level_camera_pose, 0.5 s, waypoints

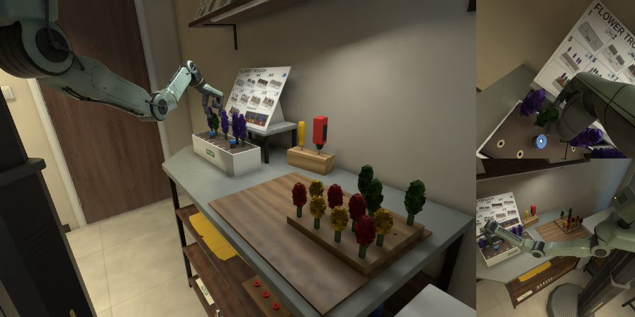R -143 242 1321, 0 100 0, 85 0 53, 24, tips 19 26 149, 20 86 150, 8 54 76, -13 51 67. Base. Camera 446, -3 35 93, 100 8 0
R464560580500600500585500553024t500500500i500500500m500500500r500500500 B500500500

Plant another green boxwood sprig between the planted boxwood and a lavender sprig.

R472536570501600499585500553033t501494500i500506500m500499513r500497511
